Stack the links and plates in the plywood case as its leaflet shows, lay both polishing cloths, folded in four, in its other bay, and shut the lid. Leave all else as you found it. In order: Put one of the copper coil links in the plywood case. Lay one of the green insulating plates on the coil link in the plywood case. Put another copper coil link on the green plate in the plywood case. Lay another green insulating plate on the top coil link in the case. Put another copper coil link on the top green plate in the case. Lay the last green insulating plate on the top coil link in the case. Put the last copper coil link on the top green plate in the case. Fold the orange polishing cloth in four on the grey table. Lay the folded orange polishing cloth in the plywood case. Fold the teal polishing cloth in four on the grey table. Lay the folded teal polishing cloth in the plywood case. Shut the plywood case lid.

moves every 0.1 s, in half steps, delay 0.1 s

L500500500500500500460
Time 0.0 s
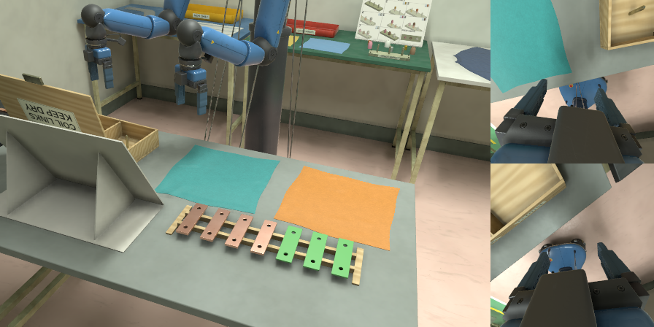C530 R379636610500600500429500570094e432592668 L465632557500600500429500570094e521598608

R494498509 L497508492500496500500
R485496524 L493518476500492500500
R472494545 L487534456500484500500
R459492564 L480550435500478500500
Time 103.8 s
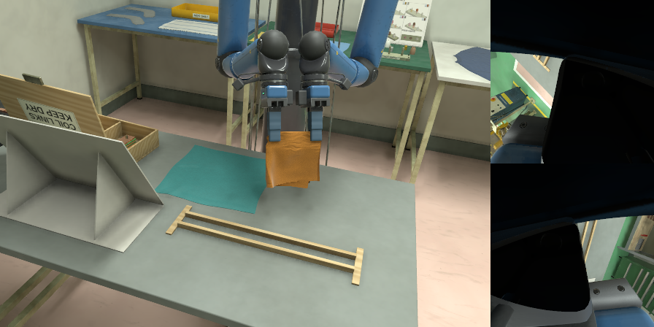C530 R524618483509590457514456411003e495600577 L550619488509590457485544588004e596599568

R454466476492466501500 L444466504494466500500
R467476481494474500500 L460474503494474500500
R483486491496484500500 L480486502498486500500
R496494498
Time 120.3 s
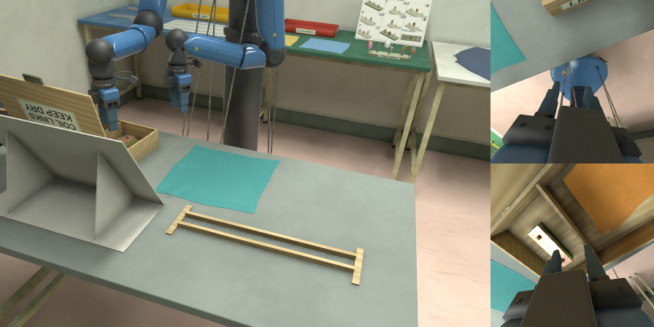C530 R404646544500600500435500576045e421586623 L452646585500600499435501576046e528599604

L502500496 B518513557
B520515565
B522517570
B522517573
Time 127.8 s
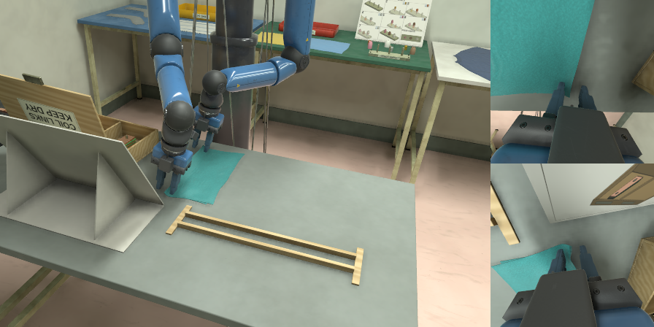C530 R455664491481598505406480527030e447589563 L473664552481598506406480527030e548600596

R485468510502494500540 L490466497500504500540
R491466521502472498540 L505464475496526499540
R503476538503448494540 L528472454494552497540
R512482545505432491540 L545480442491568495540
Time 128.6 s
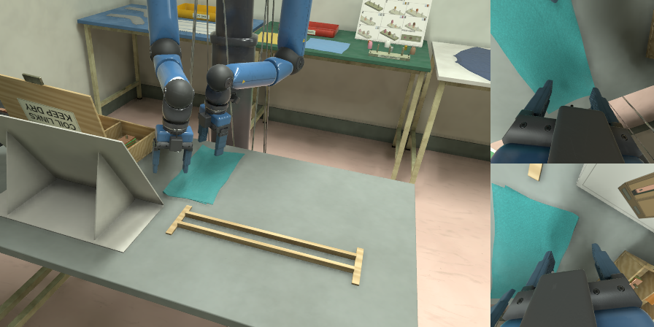C530 R457656503487599500408488464074e443596580 L483655535489599508440487579074e542600591

R526486545507424491500 L542488434489576493500
R531486550507424491500 L532488435489576493500
R533488550505428491500 L522490439491572493500
R528490543505442491500 L514492452493558495500
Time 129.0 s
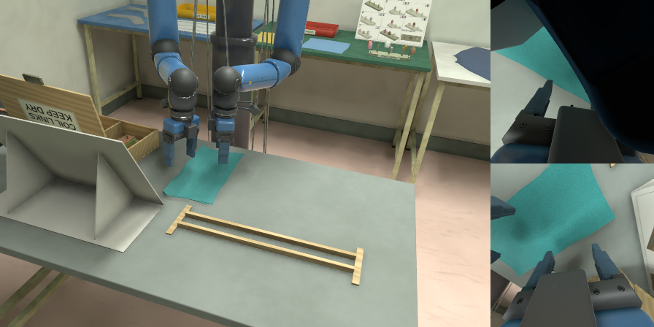C530 R463653513495600498443495418074e441599590 L492652520497600504495496600074e538600585

R518494530505460493500 L506494469494542497500
R510498515502478498500 L502498486496522499500
hold
hold
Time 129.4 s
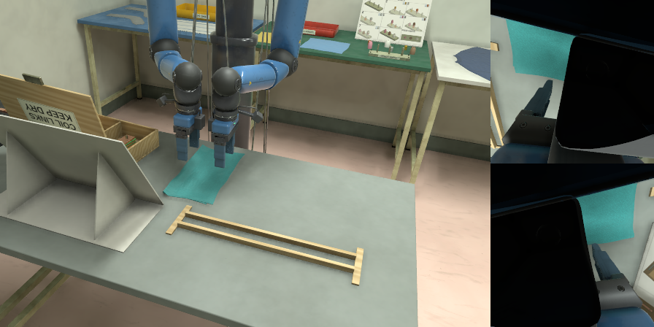C530 R468651520500600500473499404074e440599595 L494651513500600500527500596074e536599580

hold
hold
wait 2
R502498500
hold
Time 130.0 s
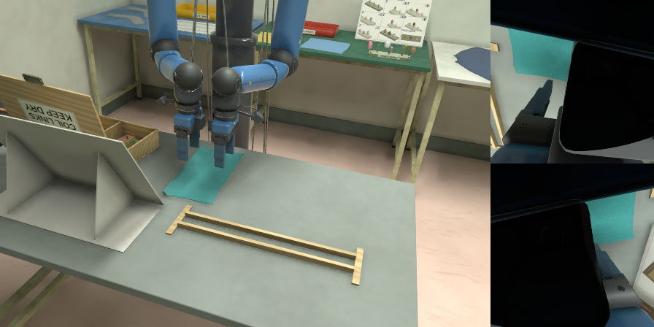C530 R468651520499600500473499404074e440599595 L494651513500600500527500596074e536599581

hold
hold
R500522502 L500522500500502500500
R502546502502502500500 L498546500
R504554501 L498554502
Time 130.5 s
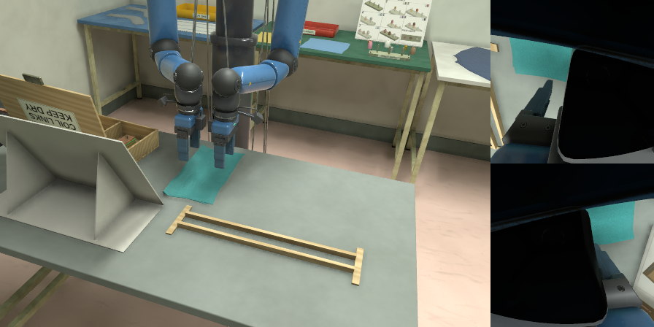C530 R468652520499600499473499404074e440599595 L494652513500600500527500596074e536599581

R504550499 L498550500
R500540500500500498500 L500540500500502500500
R500528500 L500526500
R500514502 L500514502
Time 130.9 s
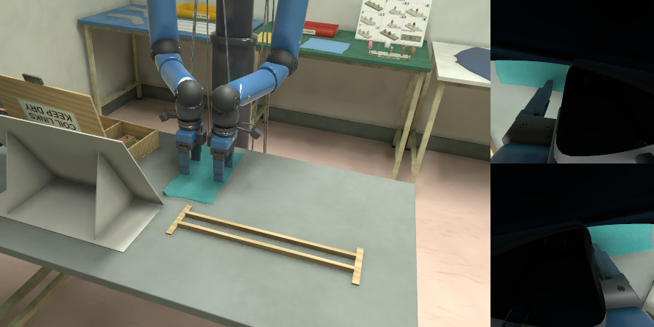C530 R469664520500600501472501404074e440599594 L494664513500600500529500596074e535599580

hold
hold
R500504500500500500490 L500504500500500500490
R498504500502500500490 L500504500500500500490
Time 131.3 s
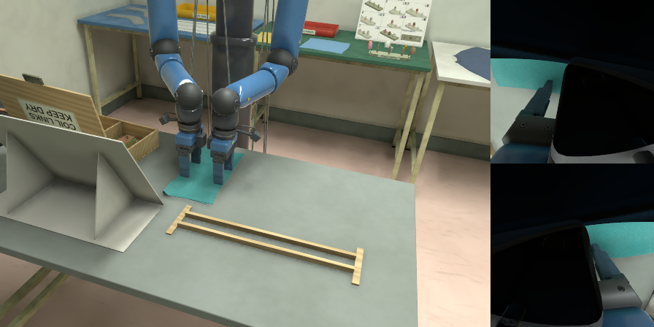C530 R469666520500600500472500404074e440599594 L494666513500600500529500596074e535599580

R498502502502500500490 L500504502500500500490
R500504502500500500490
R500504502500500500490 L500504500500500500490
R500502500502500500490 L502504500500500500490
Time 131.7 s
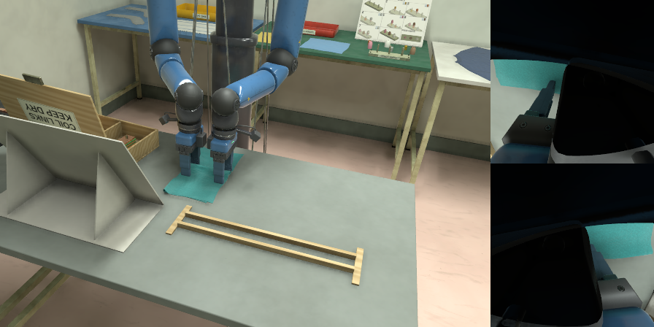C530 R469666520500600500472500404054e440599595 L494666513500600500529500596064e535599580

R498504500502500500490 L502504500500500500490
R498504500500500500490 L500504500500500500490
R498502502500500502490 L500504502500500500490
R500502502502500502490 L500504502502500500490
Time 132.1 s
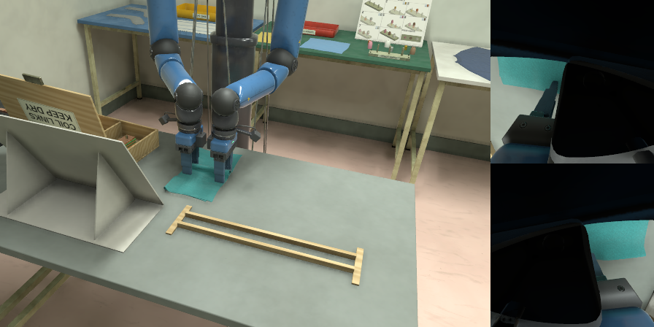C530 R469666520501600500472500404039e440599595 L494666513500600499529500596054e535599580

R500504500502500500490 L502504500502500500490
R500504500500500500490 L502504500500500500490
R498502500500500500490 L502504502500500500490
R498504500500500500490 L502504502500500500490
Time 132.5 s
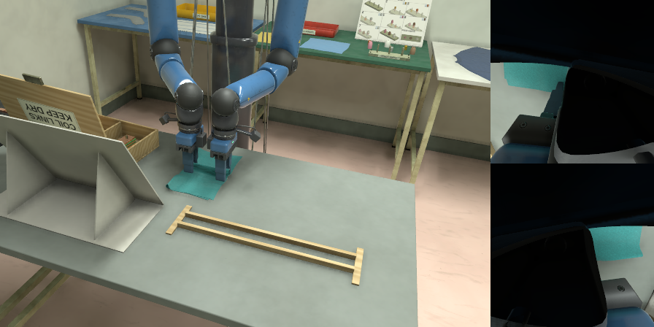C530 R469666520500600500472500404016e440599594 L494666513500600500529500596028e535599580

R500504500500500500492 L502504502500500500490
R500502502502500500494 L500504502502500500490
L500504500502500500492
R498504500 L502504500500500500492
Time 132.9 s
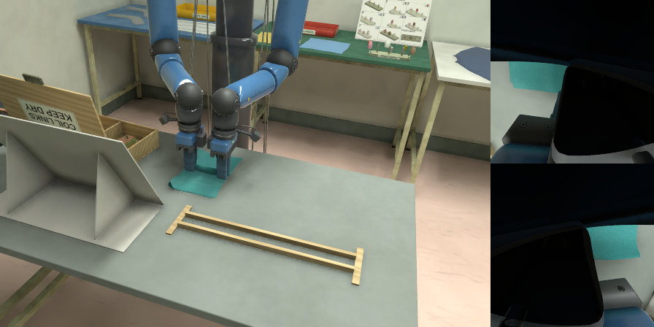C530 R469666520501600500472500404005e440599594 L493666513500600500529500596009e535599580

hold
hold
R498504500500500502490 L502504500500500498495
hold
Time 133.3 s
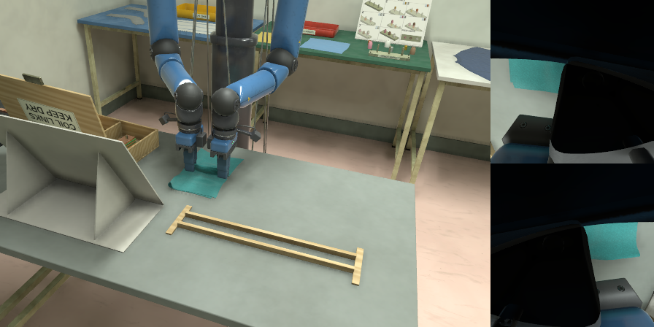C530 R469666520501600500472500404004e440599594 L494666513500600499529501596004e535599580

hold
hold
R498482500494500501500 L502482500494498503500
R498460500486500504500 L502460500488498504500
R500438500481500507500 L500438502480500505500
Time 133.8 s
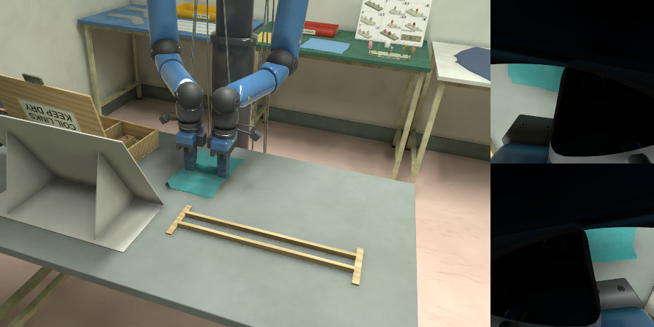C530 R469664520500600498472498404004e440600596 L494664513499600498528503596004e536599582

R500424502477500507500 L500424502477500507500
R498418502473502508500 L502418502475500507500
R498418500473500508500 L500418500475498507500
R494422497477496507500 L494422501476494505500
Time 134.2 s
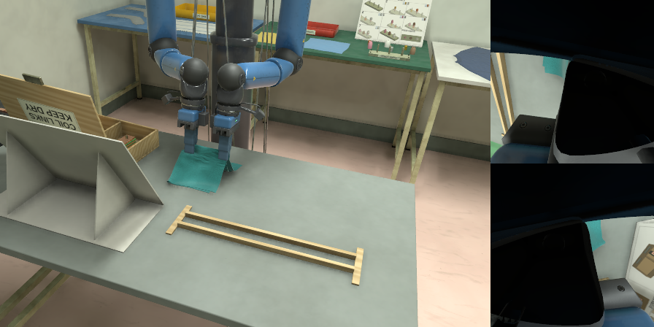C530 R469648520495598481472480406003e437600603 L494648513494598481528520594004e541600590

R485424490478490505500 L488424498478490505500
R469434480484482502500 L473434497482482502500
R454442474488472502500 L460442499488472500500
R448446470488468502500 L454444500490468499500
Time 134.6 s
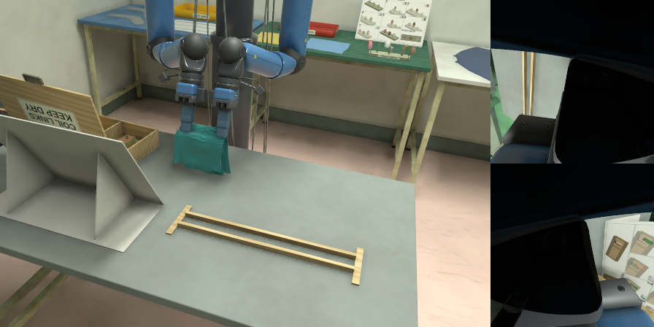C530 R465632518494593465481464409003e435600607 L491632513493593465519536591004e543600593

R450446470490468501500 L452446500490468501500
R452444470490468501500 L452446500490468501500
R454446472490470501500 L454448500492468499500
R463456477492474501500 L460456501492472499500
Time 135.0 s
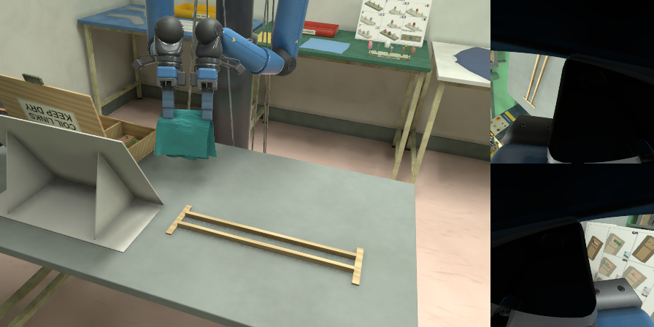C530 R454619512503590457504457410003e435600607 L480619513502590457496543590004e534599585

R473466481492478501500 L470466500494478501500
R487482490 L484482500
R496494499 L496494501498498500500
R500500502500500500500
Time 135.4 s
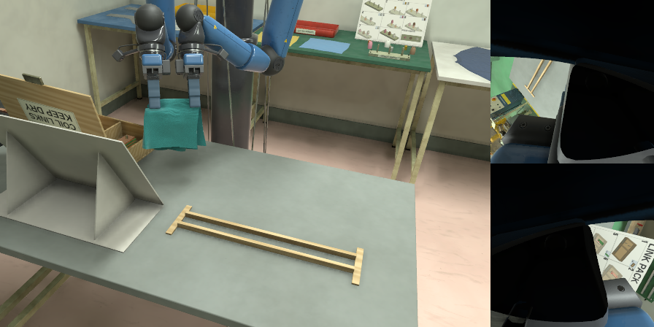C530 R447612508510588453518452414003e436600604 L473612513510588454482547586004e525597580

R502500502
hold
hold
hold
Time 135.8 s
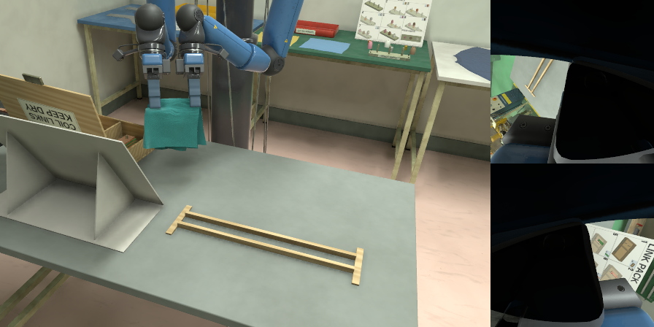C530 R448612508510588453518452414003e436600604 L473612513510588453482548586004e526598581

B499499497
B495495488
B489490475
L497498505500498500500 B483485462
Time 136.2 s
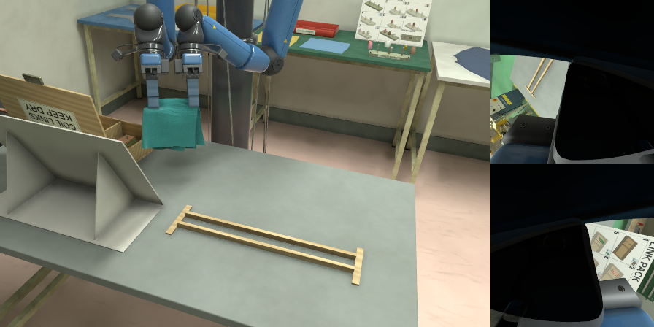C530 R445612509509588454516453413003e435600606 L471612514509588454483547586004e524598581

B478481450
B474477441
B471475434
B469474430
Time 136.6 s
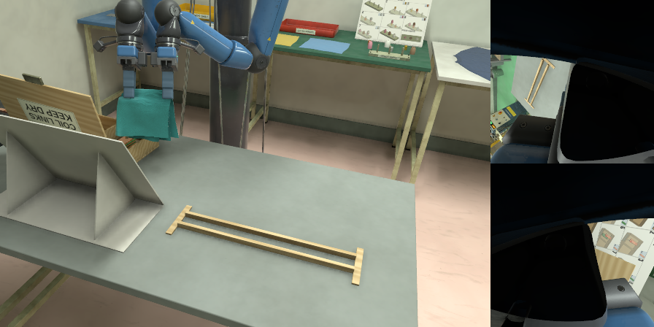C530 R427612524503588453506453412003e427600625 L453612526503588453493547588004e512598587

B468474427
L503498501 B469474428
B470475431
B472477436
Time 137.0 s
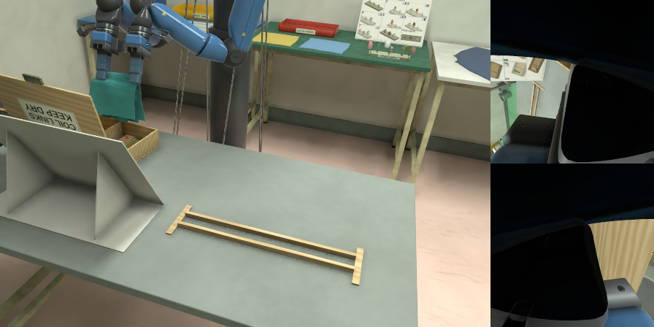C530 R395612561492588453484452414003e421600655 L420612556492588453515547587004e494597599

B475480444
L503500498500502500500 B480483453
B485487465
B491491478
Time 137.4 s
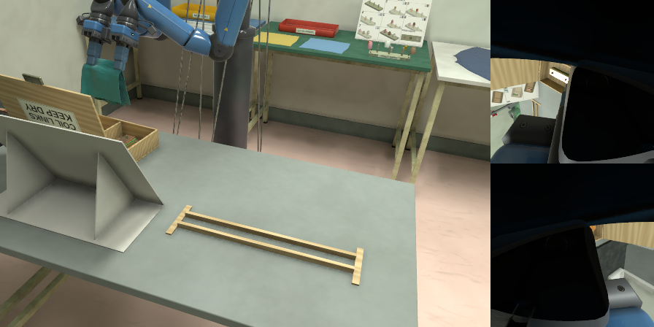C530 R378612592483588455469452418003e421600679 L403612583484588455530548583004e483598611

B497496490
hold
hold
hold
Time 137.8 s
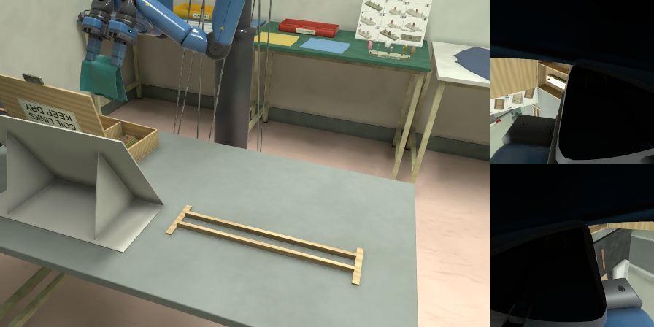C530 R375612599481588456465452419003e421600685 L399612589481588456534548581004e481598614

hold
hold
hold
hold
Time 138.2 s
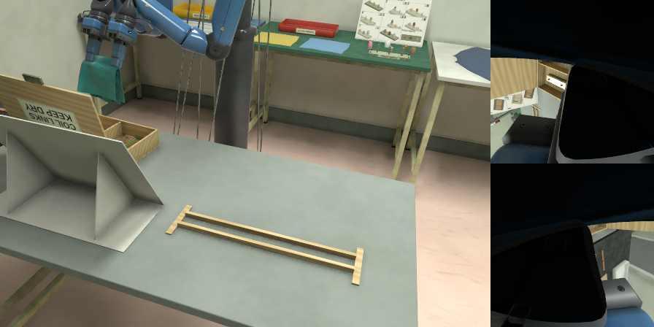C530 R376612599481588456465452419003e421600685 L400612588481588456534547581004e481598614

hold
hold
hold
hold
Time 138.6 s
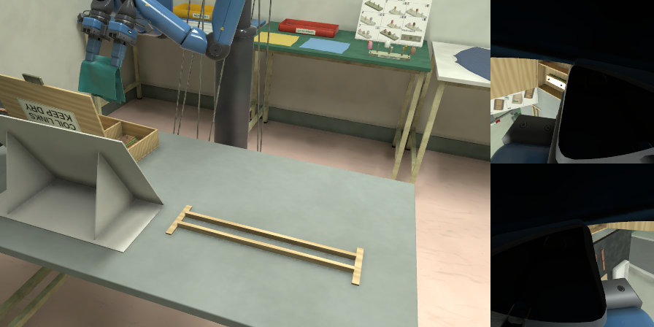C530 R375612599481588456465452419003e421600685 L400612588482588456534547581004e481598614

hold
hold
hold
hold
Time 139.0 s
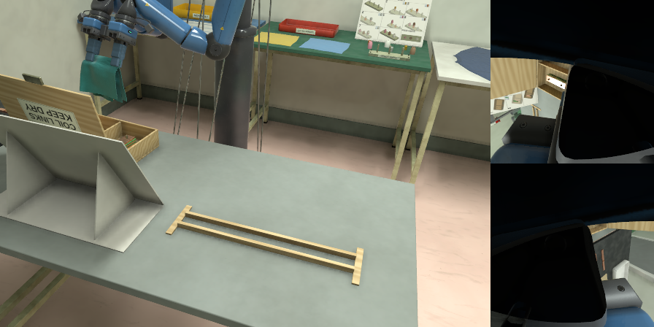C530 R375612599481588456465452419003e421600685 L400612589481588456534547581004e481598614

hold
hold
hold
R494514487 L494514487
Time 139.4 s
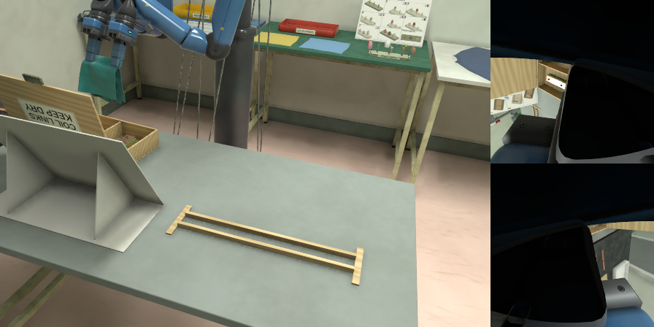C530 R375612599481588456465452419003e421600685 L400612588481588456534547581004e481598614

R486532472 L486532472
R481544458 L481546461
R477552451 L477552451
R476556449499500501500 L476556446
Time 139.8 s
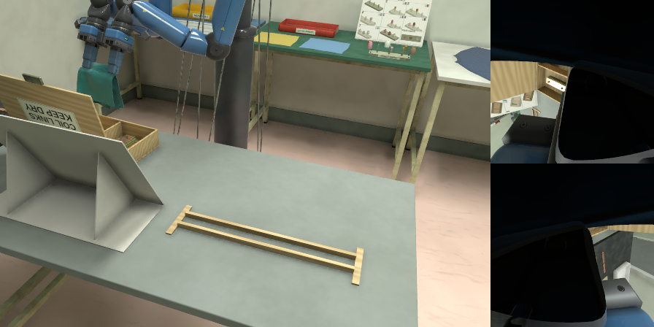C530 R373618593482588456465453419003e420600682 L397618583482588456534547581004e481598613

R477554448 L476554449499502501500
R476552446 L476552449
R476550444496500501500 L476550444496500501500
R477550442 L476550441
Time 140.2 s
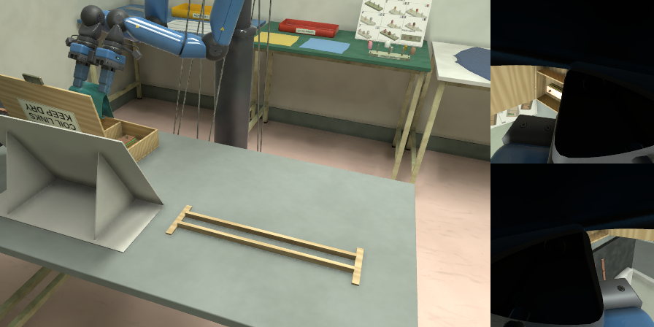C530 R367631582481588456466452419003e416599675 L391631572481588456534548581004e479597610

R477550442 L476550441497500503500
R476550441497500503500 L476550441497502503500
R476550441 L476548444496502501500
R477548442496502501500 L476548444
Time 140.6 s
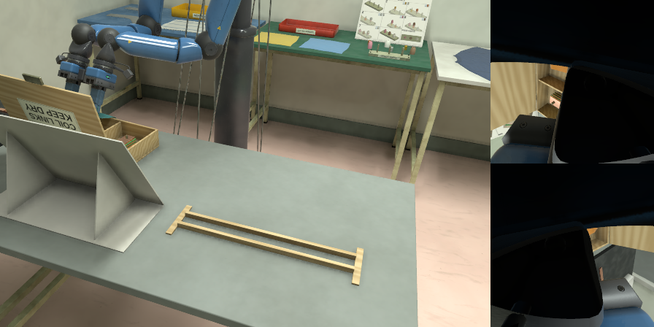C530 R362642569481587454466450420003e411597666 L386642558481587454534550580004e474595606

R476546444496502501500 L476548444497500503500
R480544451 L478544449
R484540458499500501500 L482538457
R487532468 L487532468
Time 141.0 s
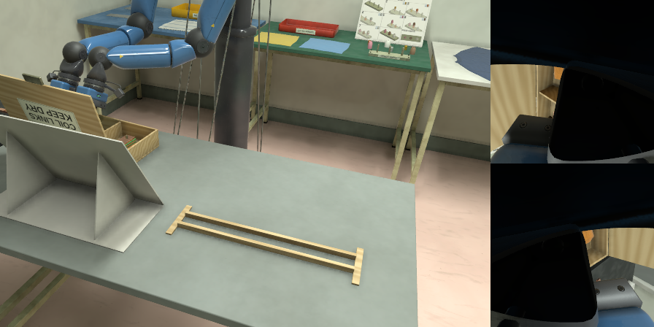C530 R357653556480586453466449421003e405593655 L380653546480586453533552579004e467592601

R491524478 L491526478
R496514490 L496514490
hold
L500498500
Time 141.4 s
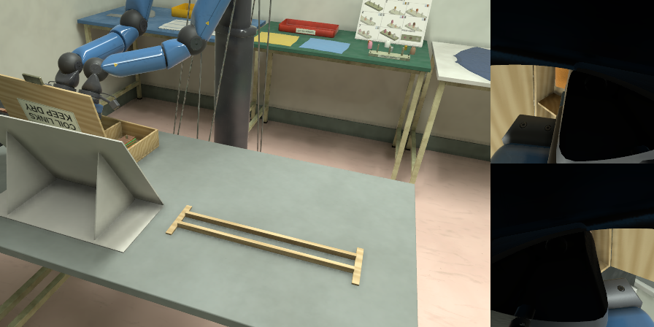C530 R354659551479585452467448421003e402590648 L378659541480586453533552579004e462589598

hold
hold
hold
R499500499500500500516 L500500500499500501516
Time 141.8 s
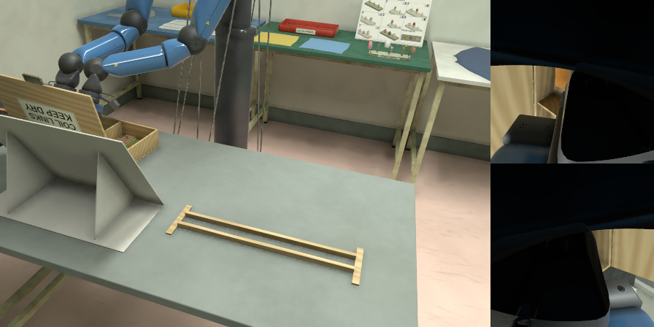C530 R354659551479585452467448421003e402590649 L378659541480586452533552579004e462589598

hold
hold
hold
hold
